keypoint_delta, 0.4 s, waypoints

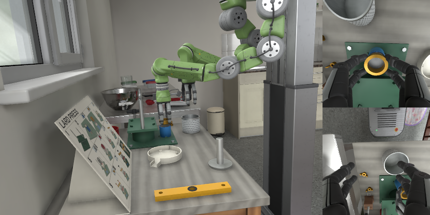R 132 246 1311, 0 100 0, 10 0 -100, 100, tips 18 -58 146, 18 58 147, -18 58 147, -18 -58 147. L -6 309 1169, 0 100 0, 10 0 -100, 37, tips 19 26 146, 18 -27 146, -18 -27 146, -18 27 146. Base. Camera 399, -2 21 98, 100 7 0

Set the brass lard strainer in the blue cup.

R500500500500500500500500500t500500500i500500500m500500500r500500500 L499500499499500514502500485t499484495i501523493m501523493r501477493 B500500500
